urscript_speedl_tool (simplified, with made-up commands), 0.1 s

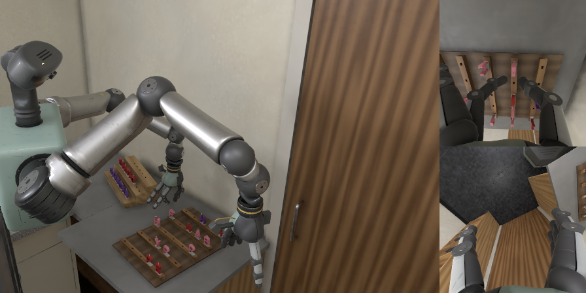R 98 709 782, 0 100 0, -40 0 92, 126, tips 0 -75 145, 23 74 147, 0 74 147, -23 74 147. L -155 1025 1483, -6 100 -3, 77 7 64, 18, tips 0 19 145, 23 -103 129, 0 -17 147, -23 -101 131. Base. Camera 2006, 2 45 89, 100 -5 0

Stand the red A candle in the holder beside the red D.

right: speedl(in_tool([0.000, 0.000, 0.000, 0.00, 0.00, 0.00]), a=5)
right: rq_move(0)
right: set_thumb([0.000, 0.000, 0.000])
right: set_index([0.000, 0.000, 0.000])
right: set_middle([0.000, 0.000, 0.000])
right: set_ring([0.000, 0.000, 0.000])
left: speedl(in_tool([-0.223, 0.007, 0.023, 0.04, 0.03, -0.14]), a=5)
left: rq_move(219)
left: set_thumb([0.000, 0.000, 0.000])
left: set_index([0.000, 0.000, 0.000])
left: set_middle([0.000, 0.000, 0.000])
left: set_ring([0.000, 0.000, 0.000])
set_base([0.000, 0.000, 0.00])
